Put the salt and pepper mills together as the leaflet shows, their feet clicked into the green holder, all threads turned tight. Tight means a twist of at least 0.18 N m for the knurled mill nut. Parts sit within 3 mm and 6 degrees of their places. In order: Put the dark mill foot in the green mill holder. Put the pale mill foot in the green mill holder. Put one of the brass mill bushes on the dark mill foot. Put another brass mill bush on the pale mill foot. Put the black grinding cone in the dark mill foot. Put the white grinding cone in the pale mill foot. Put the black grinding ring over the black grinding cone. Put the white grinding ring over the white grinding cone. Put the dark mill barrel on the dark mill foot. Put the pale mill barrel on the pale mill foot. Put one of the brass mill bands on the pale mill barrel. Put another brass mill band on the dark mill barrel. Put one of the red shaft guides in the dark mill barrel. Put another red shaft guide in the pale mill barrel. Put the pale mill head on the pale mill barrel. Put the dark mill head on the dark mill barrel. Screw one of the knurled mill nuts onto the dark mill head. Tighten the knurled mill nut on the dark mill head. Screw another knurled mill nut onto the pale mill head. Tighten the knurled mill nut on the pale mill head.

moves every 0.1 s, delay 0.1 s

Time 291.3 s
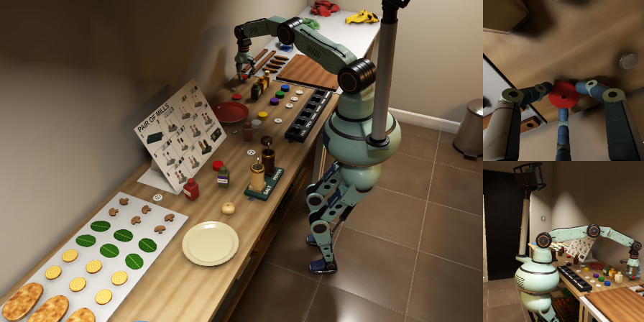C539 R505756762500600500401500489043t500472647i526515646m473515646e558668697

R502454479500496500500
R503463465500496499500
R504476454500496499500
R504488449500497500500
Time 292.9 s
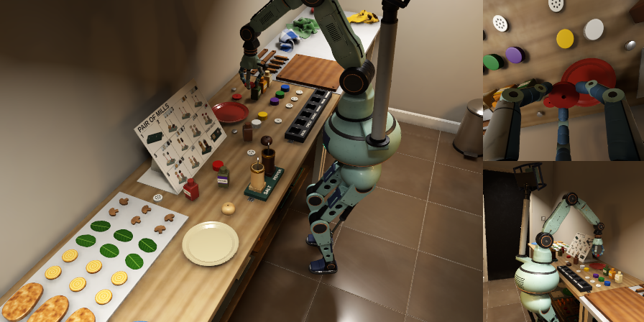C539 R513729679500600501405500467043t500472647i526515646m473515646e574613646

R504494446499496499500
R504494445499496499500
R504494445499496500500
R504494446499497500500
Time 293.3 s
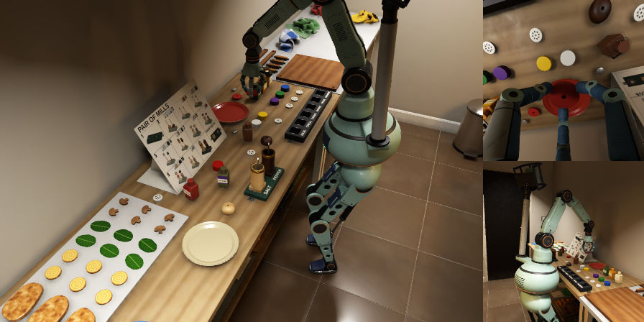C539 R515727655500600501408500462043t500472647i526515646m473515646e580608637

R504494447499497500500
R504494447499496500500
R504494445499496500500
R504494445499496499500i488492495m514493495
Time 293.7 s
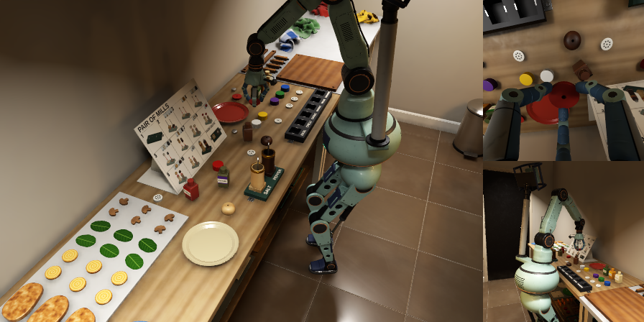C539 R517724632500600501410500457043t500472647i526515646m473515646e584606630

R504494446499496499500
R504494446499497500500
R504494445499497500500
R504494444499496500500
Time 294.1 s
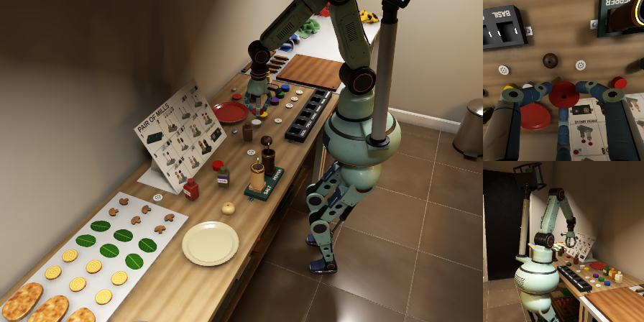C539 R519722608500600501412500452043t500472647i526515646m473516646e585606624

R504494445499496500500
R504495445499496500500
R504496445499496500500
R504498449499497499500
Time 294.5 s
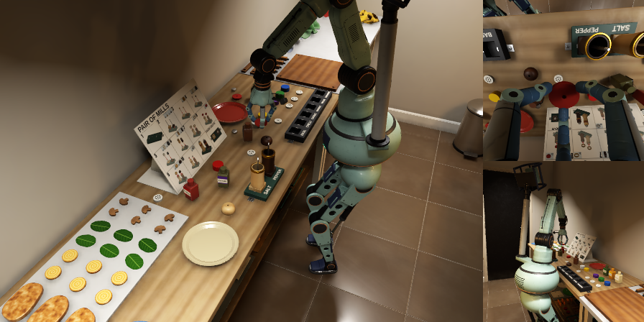C539 R522719584500600501415500447043t500472647i526515646m473516646e584607616

R503504460499497499500
R501508474
R500506488499499500500
R500502497
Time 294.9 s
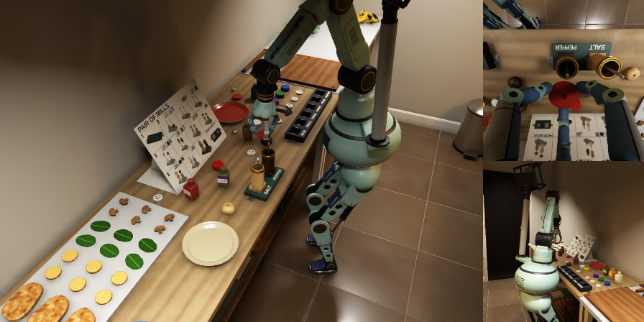C539 R523721568500600501417501444043t500472647i526515646m473516646e580610610

hold
hold
hold
R501500500
R503501499499500500500
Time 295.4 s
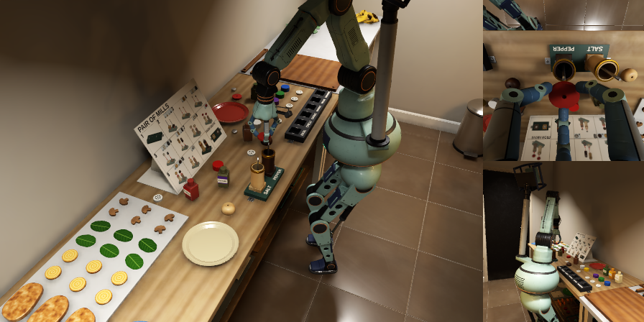C539 R523721568500600500418500443043t500472647i526515646m473516646e581610611

R504501498
R504501498
R504501498
R505501498
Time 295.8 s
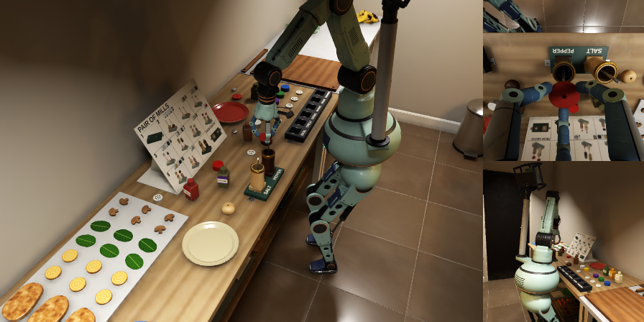C539 R525722567500600499417500443043t500472647i526515646m473516646e581610611

R505501498
R505501498
R504502498
R503503499
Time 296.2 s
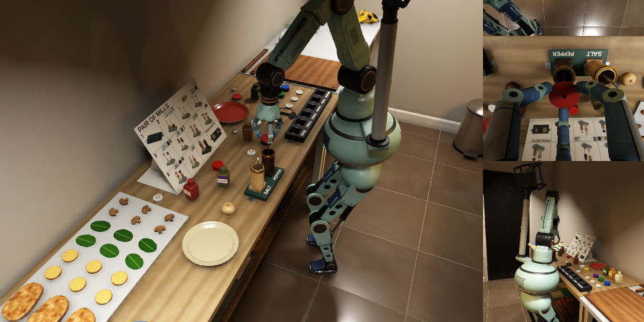C539 R527722566500600499418500443043t500472647i526515646m473516646e582609610

R502505500
R501505500
R500505500
R500505500
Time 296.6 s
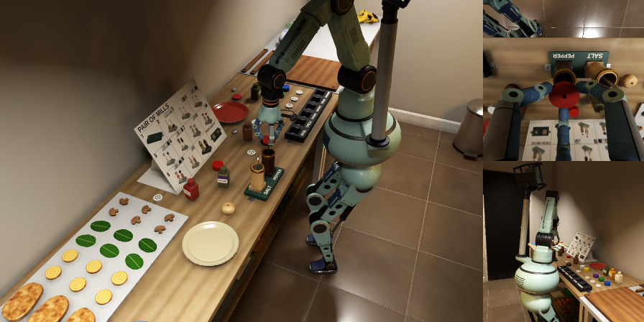C539 R528724566500600499418500443043t500472647i526515646m473516646e581610610

R500504500
hold
hold
hold
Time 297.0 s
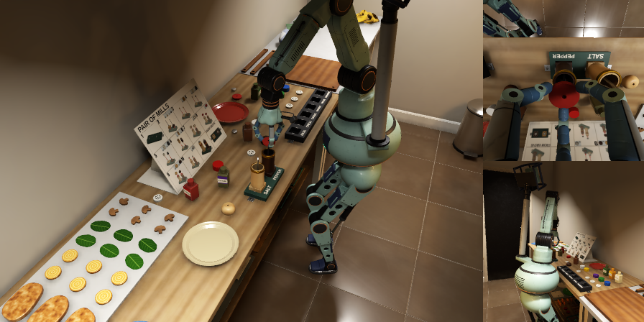C539 R528725566500600500418500443043t500472647i526515646m473516646e581610610

R500515500
R500528499
R500525499
R500514500500501501500
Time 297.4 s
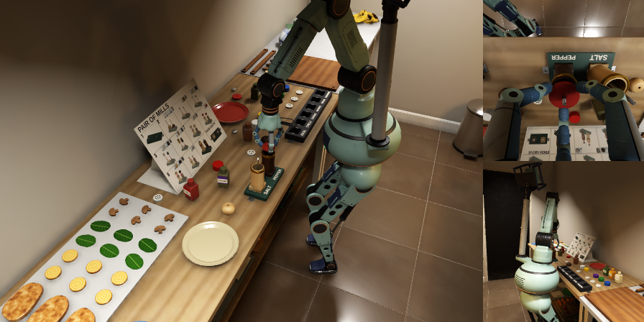C539 R527734566500600500418500443043t500472646i526515646m473516646e577613607

R500506501500508501500
R500503500500515500500
R500502499500518500500
R500502499500518500500
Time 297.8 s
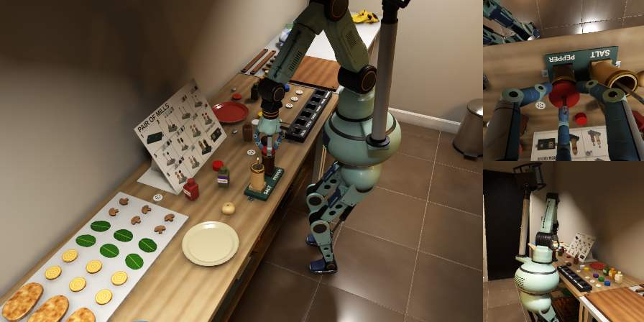C539 R527736566500600500408500460043t500472646i526515646m473516646e576613606

R500502500500518500500
R500502500500517500500
R500502500500510500500
Ri487493495
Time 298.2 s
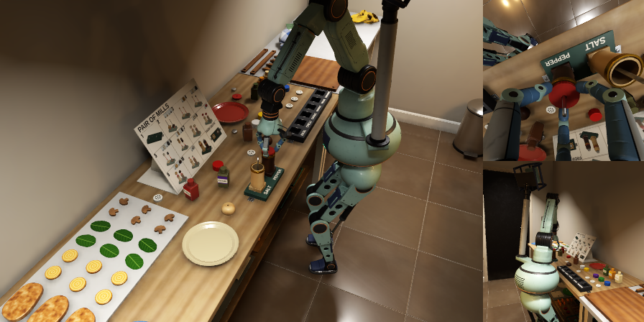C539 R527737566499600500402499481043t500472646i526515646m473516646e576614605

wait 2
R500500500t500505498i493497498m507496498
R500499500t500499500i500499500m501500500
R500498500t500498500i502501500m498501500
R500495501t500496500i504502500m496502500
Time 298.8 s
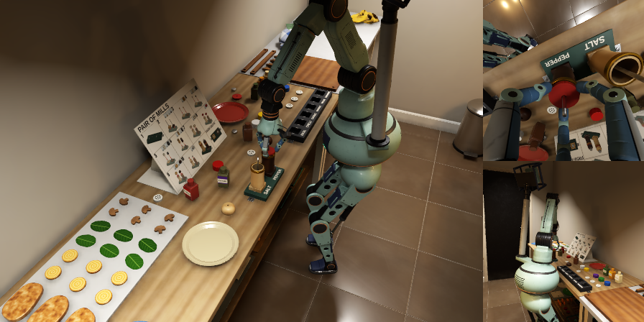C539 R527736566500600500402499482046t500470647i528515646m472516647e576614606

R498486506t500489500i509505500m491505500
R495478513t500486500i511507500m489506500
R490482528t500489500i508505500m492504500
R485490543t500495500m496502500
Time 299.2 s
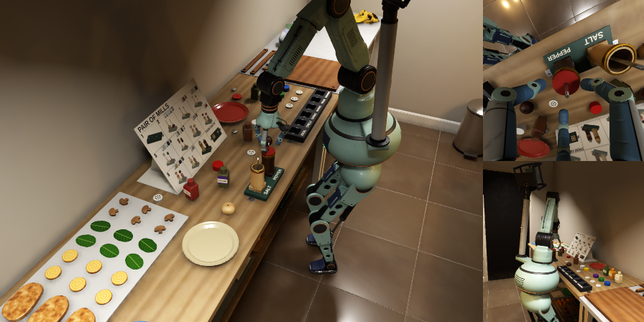C539 R525729573499600500402499481069t500457647i537521646m463521647e579610611

R483498549500498499500
R482502551500494500500
R482505552501490500500
R483505551501487500500
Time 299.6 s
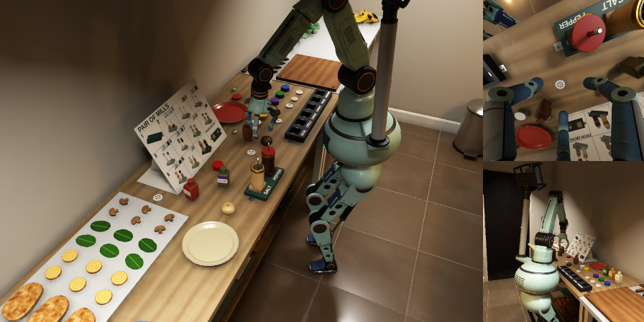C539 R517729595500600499404500473072t500456647i538522646m462522647e578610619

R484505551501486501500
R485504551501486501500
R486504552501486501500
R486505553501486500500
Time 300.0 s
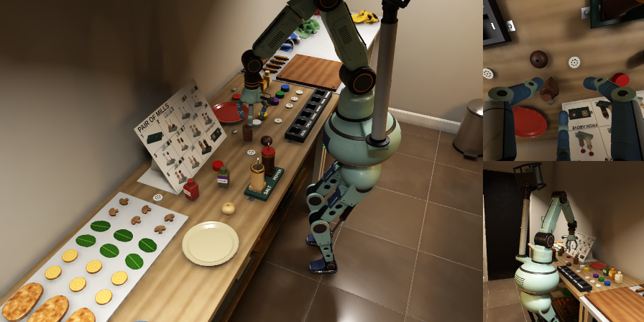C539 R511731617500600499411499453072t500456647i538522646m462522647e575611626

R487505553501486500500
R487505551501486501500
R489505552501486501500
R490504553501486500500
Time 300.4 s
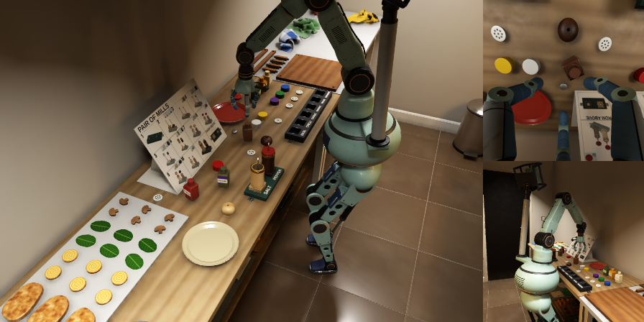C539 R505733640500600499423499436072t500456647i538522646m462522647e570614634

R491505554501486500500
R491505554501486501500
R491504552501486501500
R492504553501486500500
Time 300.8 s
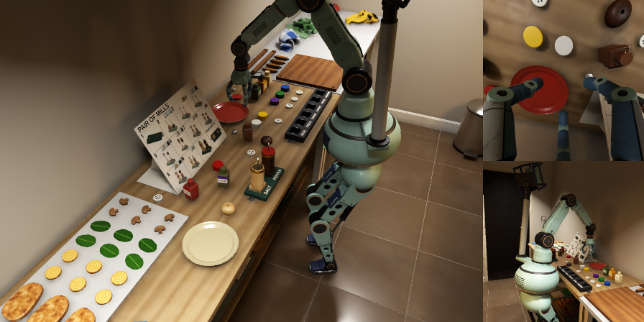C539 R501735664500600499439499421072t500456647i538522646m462522647e565618644

R494505553501486500500
R494505553501486501500
R495505553501486501500
R496505553501486500500
